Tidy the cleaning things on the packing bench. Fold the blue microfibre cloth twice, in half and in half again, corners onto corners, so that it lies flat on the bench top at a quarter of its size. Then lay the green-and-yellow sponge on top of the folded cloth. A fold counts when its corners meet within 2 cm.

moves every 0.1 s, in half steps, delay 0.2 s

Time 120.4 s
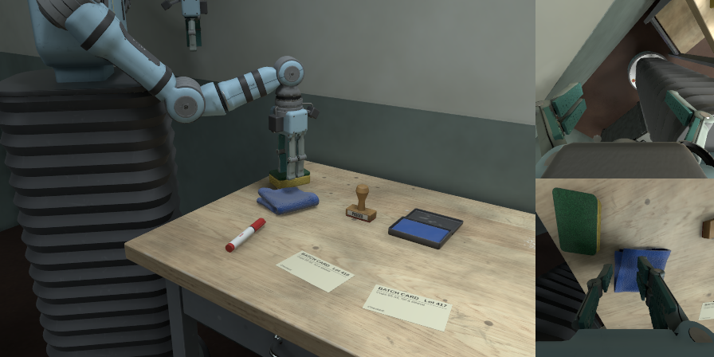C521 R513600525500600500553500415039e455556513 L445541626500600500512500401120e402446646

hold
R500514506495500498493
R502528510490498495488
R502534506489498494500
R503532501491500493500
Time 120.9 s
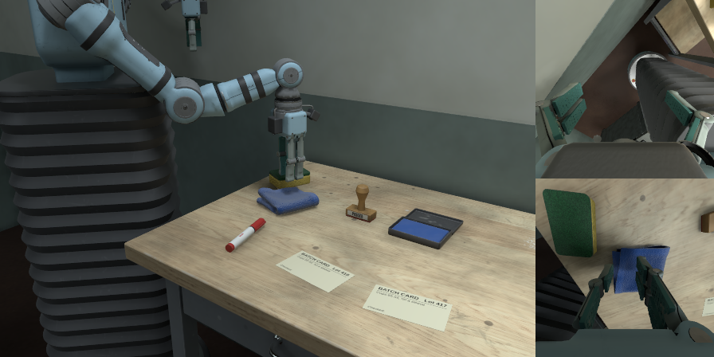C521 R513603526502600496553496415027e454556515 L445541626500600500512500401120e402446646

R502528499
R500526500
R499520498
R499514498
R500508500
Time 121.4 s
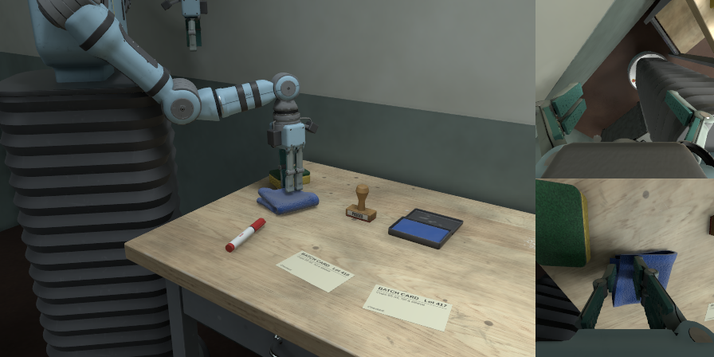C521 R514610526504600492553491416027e453557516 L445541626500600500512500401120e402446646

hold
hold
R503498497
R504496494500500500494
R505498492
R505498492500500500490
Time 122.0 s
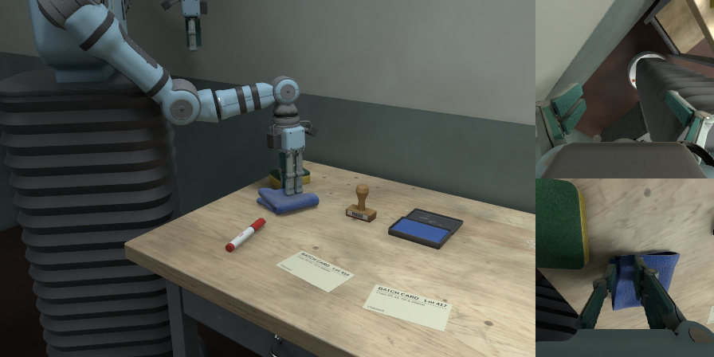C521 R514611526505600492553491416027e453557516 L445541627500600500512500401120e402446646

R505498492500500500493
R503498492
R502500495
hold
hold
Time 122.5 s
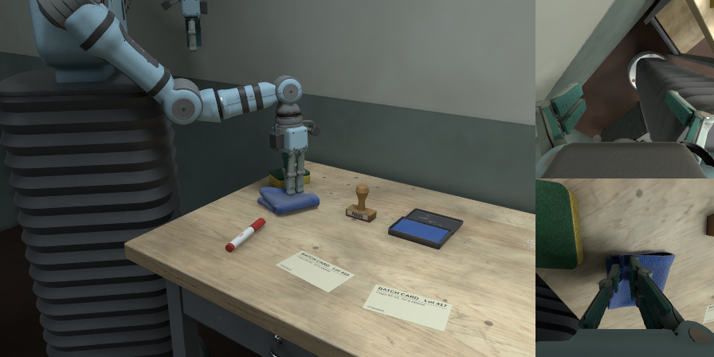C521 R515611523505600492553491415014e454557515 L445541626500600500512500401120e402446646

R500500500500500500493
R500500500500500500493
hold
R501500497500500500495
hold
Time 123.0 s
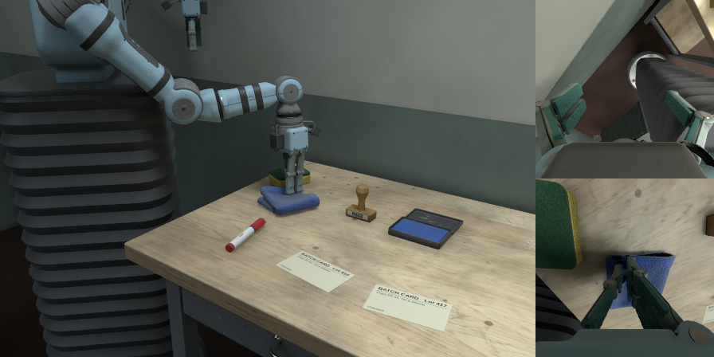C521 R515611523505600492553491415005e454557515 L445541626500600500512500401120e402446646

hold
hold
hold
R500498500
R500494500
R500488500
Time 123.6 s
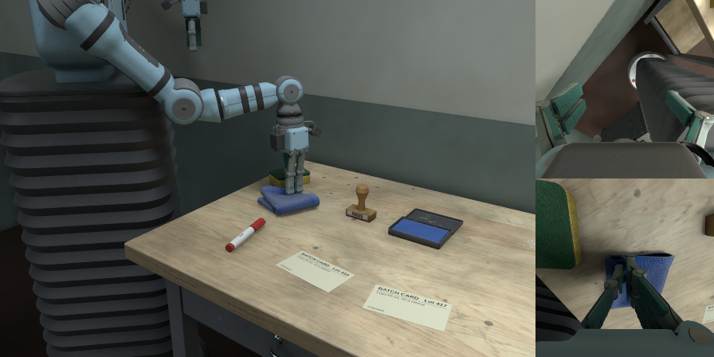C521 R515611523505600492553491415002e454557514 L445541626500600500512500401120e402446646

R499484498
R499482498
R501482497
R501482497
hold
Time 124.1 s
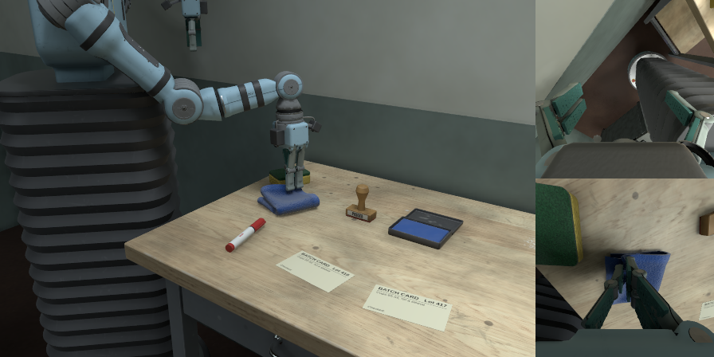C521 R515607523505600492553491415002e454556514 L445541626500600500512500401120e402446646

hold
hold
R500494500
R497488499
R494490500
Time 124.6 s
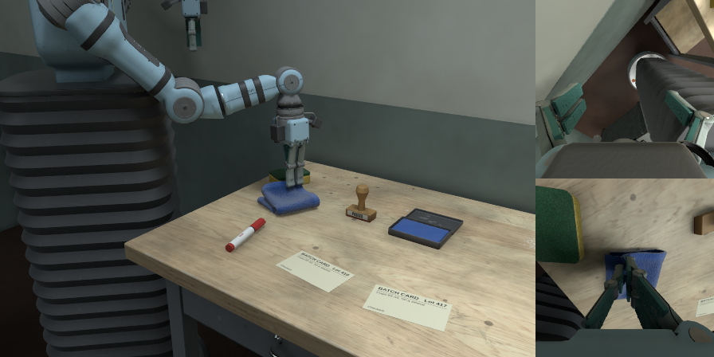C521 R516605523505600492553491415002e455556514 L445541626500600500512500401120e402446646

R491496504
R491504505
R491512505
R493516505
R495516504
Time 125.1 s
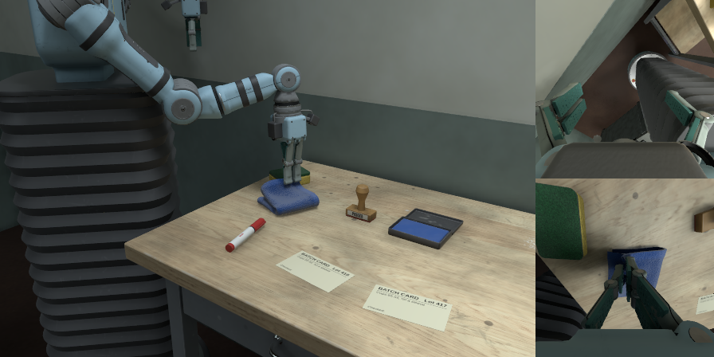C521 R514605523505600492553491415002e453557515 L445541626500600500512500401120e402446646

R497510503
hold
hold
hold
R499508498503500501500
R497514499505500502500
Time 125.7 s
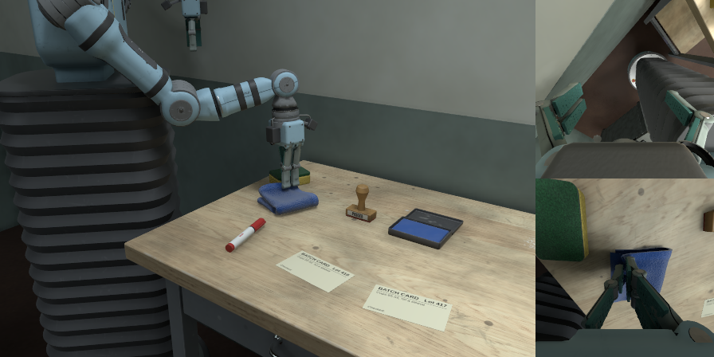C521 R513607524505600492553491415002e452558516 L445541626500600500512500401120e402446646

R498516501505500502500
R498512501
R497508503503500501500
R496504506503500501513
R495502508500500500500
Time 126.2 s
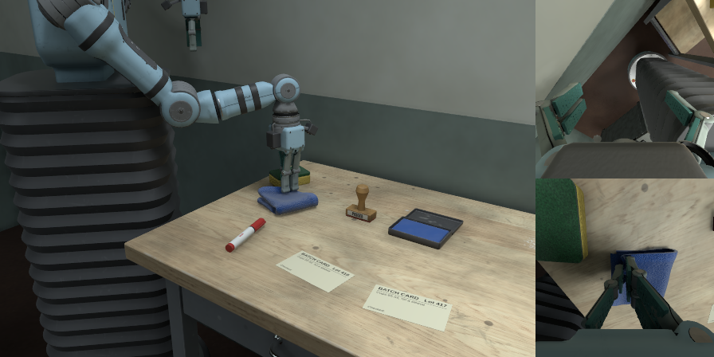C521 R513610524503600495553494415002e452558514 L445541626500600500512500401120e402446646

R494500511500500500526
R492500512
R492500512500500500507
R494496507501500502500
R497490503503500503504
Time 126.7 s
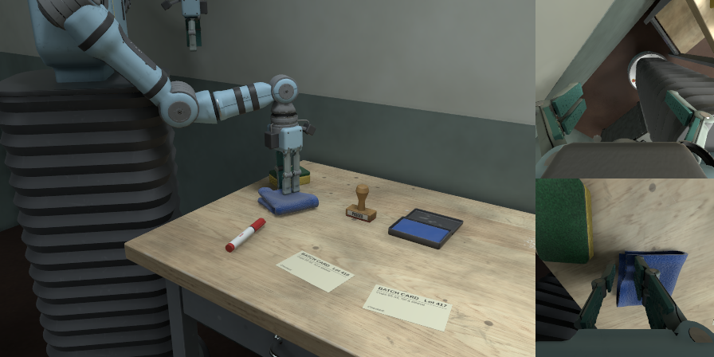C521 R511611527503600496553495415032e451559516 L445541627500600500512500401120e402446646

R499480503505500502500
R498468501505500502505
R501458497
R502454495503500503500
R503470497
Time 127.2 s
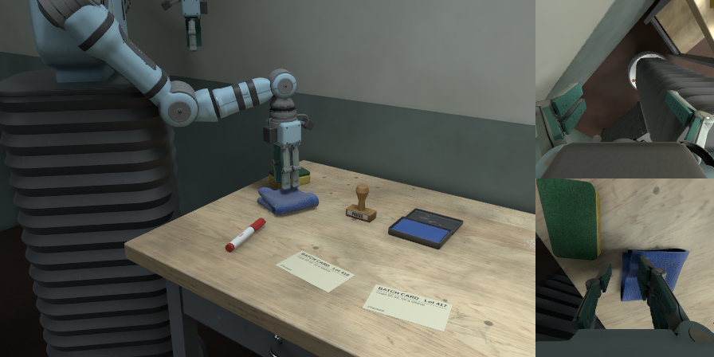C521 R510605528501600499553499415045e452558516 L445541626500600500512500401120e402446646

hold
R502498499
hold
R501498502500496500521
R501496515502472499500
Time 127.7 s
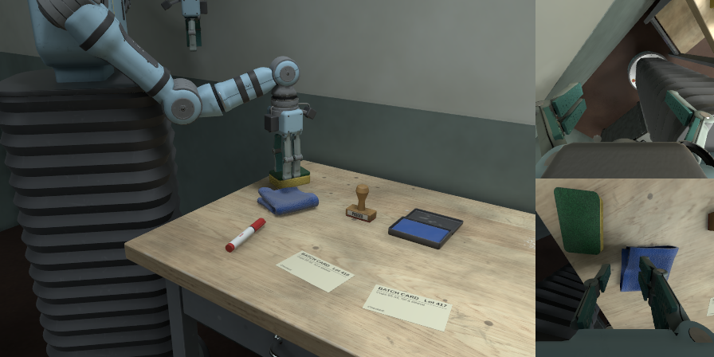C521 R511600527500600500553500415045e454557515 L445541626500600500512500401120e402446646

R504492528504448500538
R505492535506436500500
R505494536507432497521
R506498538509432496500
R508500538510434498514
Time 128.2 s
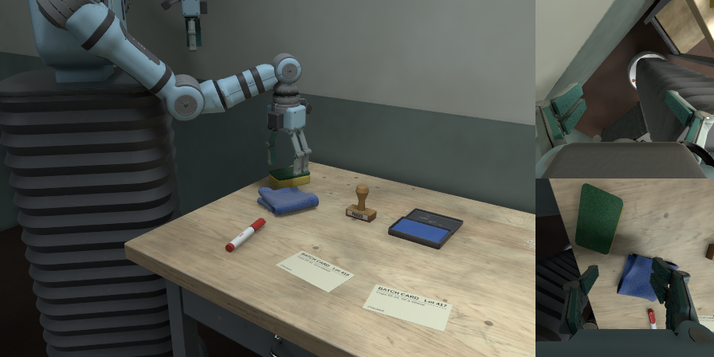C521 R512599533500600503581502441086e455554518 L445541626500600500512500401120e402446646

R508502538510434498500
R508504538510436498514
R506506538510434498500
R507508540510434498508
R508516538510436498500
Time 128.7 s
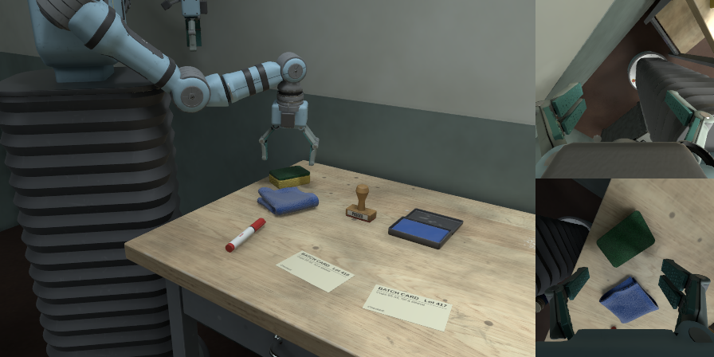C521 R514600543496599511600504499116e459549521 L445541626500600500512500401120e402446646

R507520536511440496500
R504514522509460496500
R503504507
hold
hold
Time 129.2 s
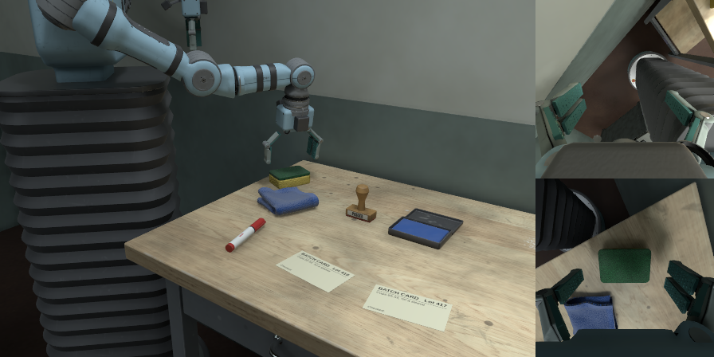C521 R515603551491598515589501546120e464542522 L445541627500600500512500401120e402446646

R497520499
R497540499499502498500
R499544498
R499538498
R500526500
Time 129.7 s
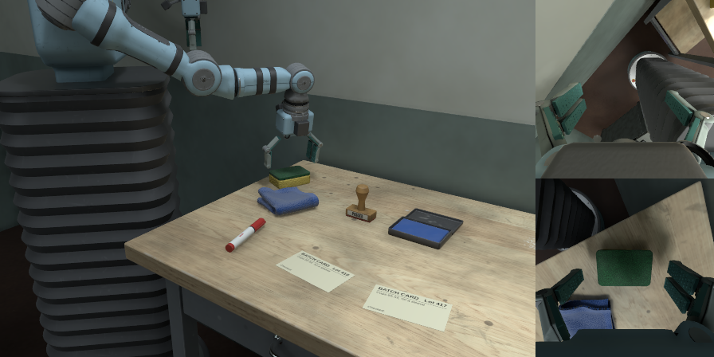C521 R515609551492599515590500545120e464542522 L445541626500600500512500401120e402446646

R502516499
R502508499
hold
hold
R500500500500500500463
